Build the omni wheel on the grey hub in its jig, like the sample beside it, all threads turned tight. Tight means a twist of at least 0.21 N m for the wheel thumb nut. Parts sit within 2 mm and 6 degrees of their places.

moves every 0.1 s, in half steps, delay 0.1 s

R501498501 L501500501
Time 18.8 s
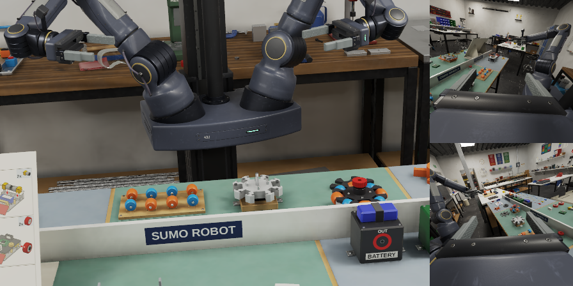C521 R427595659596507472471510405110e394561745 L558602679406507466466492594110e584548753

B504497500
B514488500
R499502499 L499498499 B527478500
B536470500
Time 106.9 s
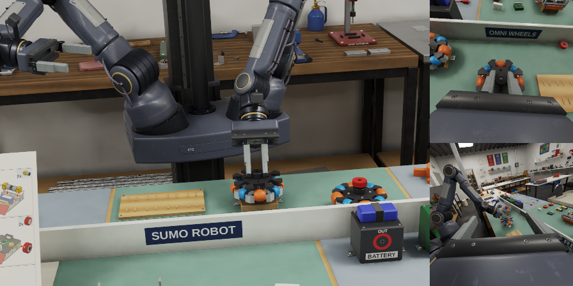C521 R416595637596507472471510405110e383561722 L516661605499568427400500501026e549557680

L501506504
L501506504
L503508503
L501508501
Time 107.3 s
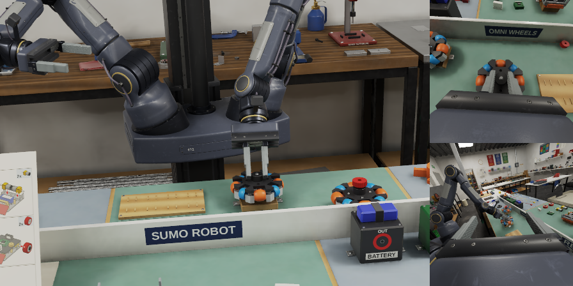C521 R416595637596507472471510405110e383561722 L516663605499568427400500501026e549559679

L501506501
hold
hold
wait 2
R511498486494498520460 L501500504500500500513
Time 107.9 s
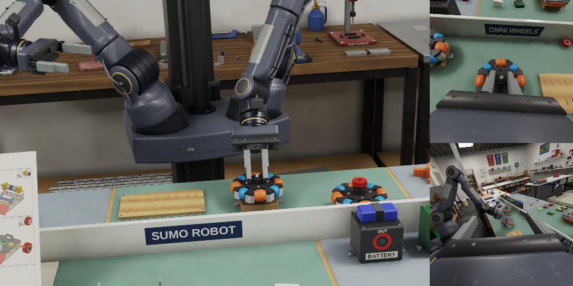C521 R416595637596507472471510405110e383561722 L516664604499568427400500501026e549559678

R523502466487494544460 L501496504
R536516445477484573460 L501478513
R539532431472476592500 L504458521
R537542427471468596460 L515446524
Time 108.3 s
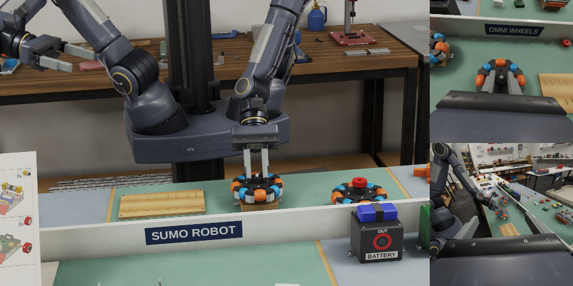C521 R421597628589538476479490403090e393552713 L516661606499568427400500501035e549556682

R534548430475464589460 L528448517500498500505
R530550434478462578472e649448398 L548454517499498499500
R530552434482458571500e648468399 L568454520497498500500
R529560432485452565500e622494402 L589458528497496500500
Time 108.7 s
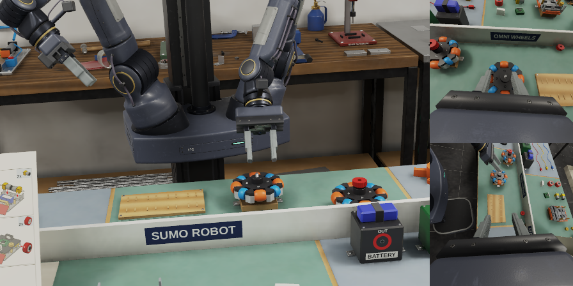C521 R427606615562577484512471405041e413543698 L521652609500568426400500501044e552551690

R533566428488444562500 L599460532497496500500
R535574424491438559500 L607464535497496500500
R537580421494436551500 L614468536497496500500
R539584423495436541500 L616470538497496500500
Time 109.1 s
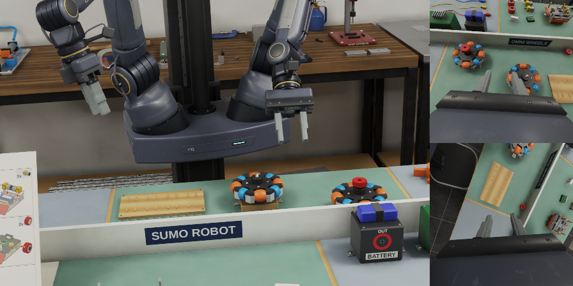C521 R434622598521598496564483425040e442547672 L544643616502566425400500498044e563546711

R537586427497438531500 L613474538499496499500
R536584431498442524500 L606478533499496499500
R530576439498450516500 L586484528499496499500
R524564451500460508500 L563490522
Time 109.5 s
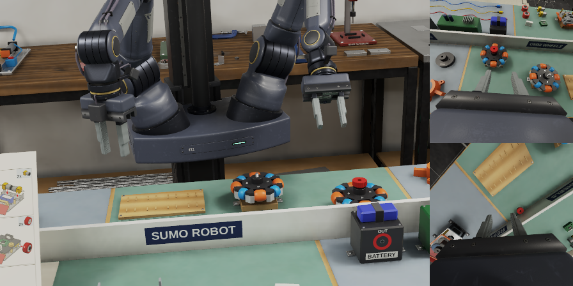C521 R442640582501600500592499460040e453559655 L567638623504565424400500495044e568546725

R523562455499464504500 L549492519499498501500
R529576449500460503500e519562442 L547492516
R533588445500458500500e516574436 L541494513
R530586451500464497500 L521496507
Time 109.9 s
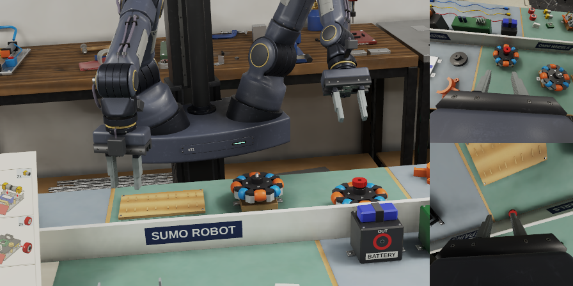C521 R447653573498600500599502484040e456567647 L576637626504565424400500494044e572547729

R523578461500472494500
R514556475499486496500 L499498504
R509540486
R504522496 L501500504
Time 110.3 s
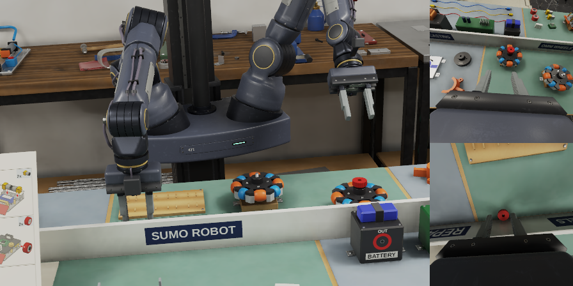C521 R452670564500600501600500504040e456581636 L579637626504565424400500494044e573548731

R500512500
hold
R499500501
hold
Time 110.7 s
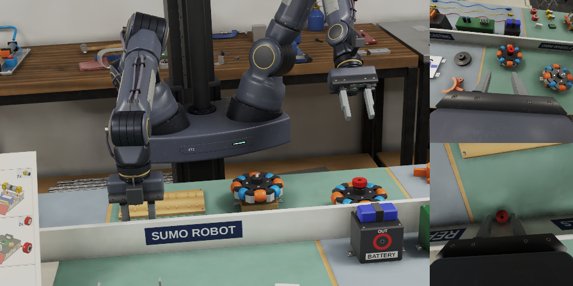C521 R452673564500600500600500504040e456582636 L579637626504565424400500494044e573548731

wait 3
R499498504 L497500503
hold
L497500503
R499498501
hold
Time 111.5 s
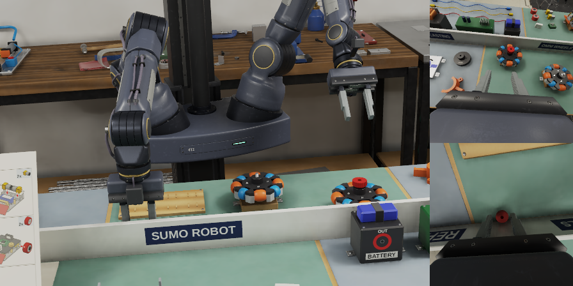C521 R452672564500600500600500504040e456582636 L579637626504565424400500494044e573548731

hold
R499504501
R500512500
R500520500
R501522501
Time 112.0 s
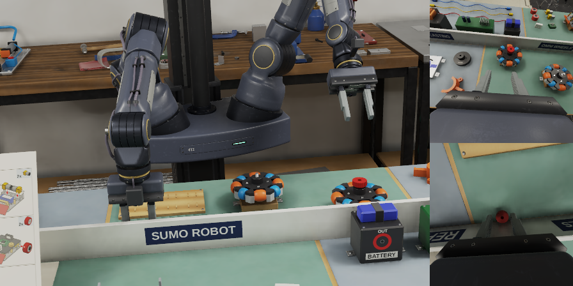C521 R452674564500600500600500504040e457583635 L579637626504565424400500494044e573548731

R500520503
R499516501500500500496
R499510501
hold
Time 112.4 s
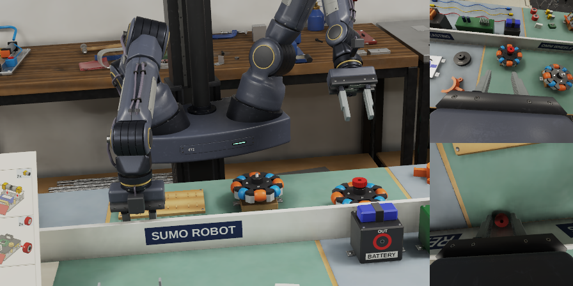C521 R452678564500600500600500504039e457585634 L579637626504565424400500494044e573548731

R500500503500500500496
hold
R499500501500500500496
hold
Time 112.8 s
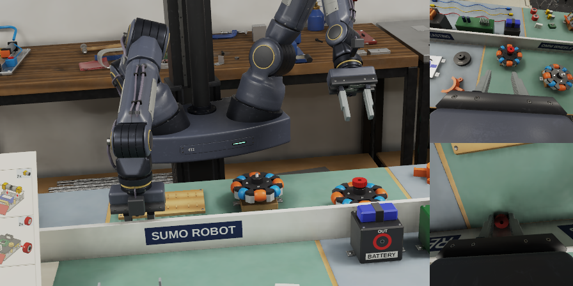C521 R453679564500600500600500504031e457585634 L579637626504565424400500494044e573548731

hold
hold
R499490501499500499496
R501480504499496499500
R515470513500478500500
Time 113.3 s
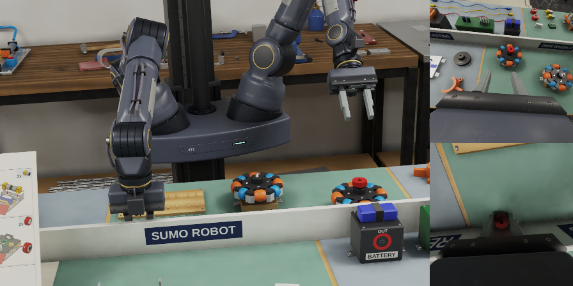C521 R453677564500600500600500505031e456584635 L579637626504565424400500494044e573548731

R532466524500456500500
R546466533500434500500
R553468537500418500500
R559470540500408500500
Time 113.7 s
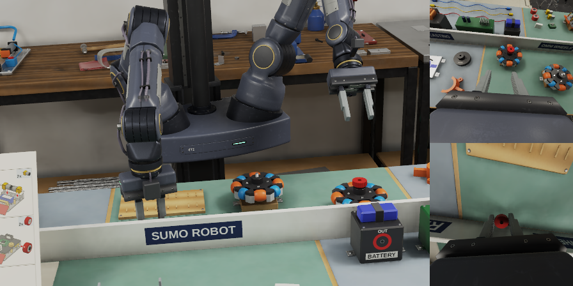C521 R461671570500600500589500546031e457576640 L579637626504565424400500494044e573548731

R560472541500408500500e510468527
R562474543500408500500
R559476543500408500500
R562474543500406500500
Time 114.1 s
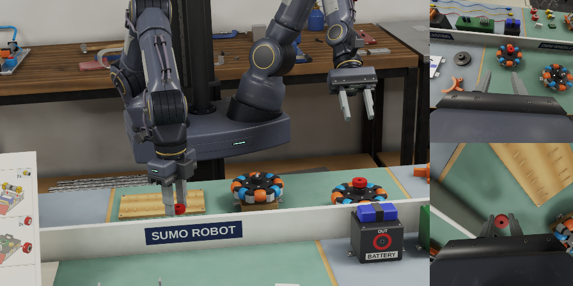C521 R473666577500600500549500587031e459571644 L579637626504565424400500494044e573548731

R560476541500408500500
R562476543500408500500
R560478544500408500500
R562478543500406500500e507486516
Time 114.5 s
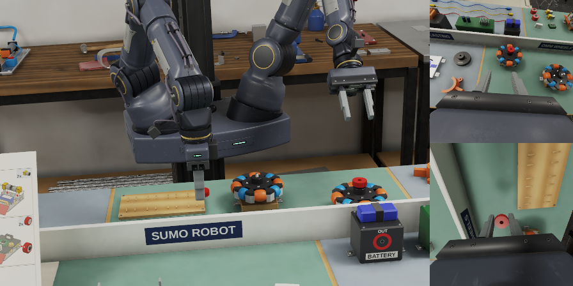C521 R487661586500600500477500597031e458565650 L579637626504565424400500494044e573548731

R562480543500408500500
R559482543500408500500
R559482543500408500500
R559484543501408499500 L497498503
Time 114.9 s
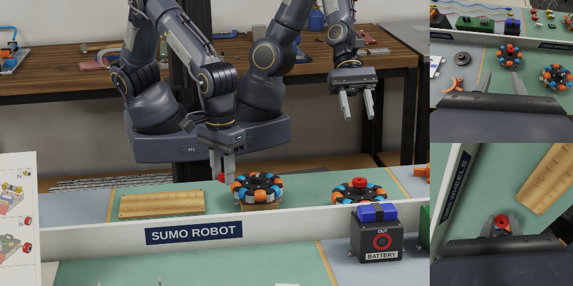C521 R500657595500600500422500562031e459563652 L579637626504565424400500494044e573548731

R559486543501408499500
R556492540500408500500
R553496537500412500500e516506502
R544504530500432500500
